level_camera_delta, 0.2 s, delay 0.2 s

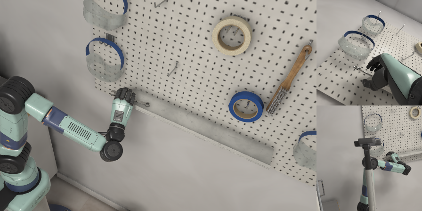R -39 801 829, 15 21 97, 3 -98 21, 35, tips 15 21 124, 21 71 126, 4 72 125, -13 72 121, -28 72 109. Camera 2064, 9 71 70, 99 -13 0

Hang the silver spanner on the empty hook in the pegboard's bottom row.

R500500500500500500487t500506500i500491500m500492500r500494500l500492500
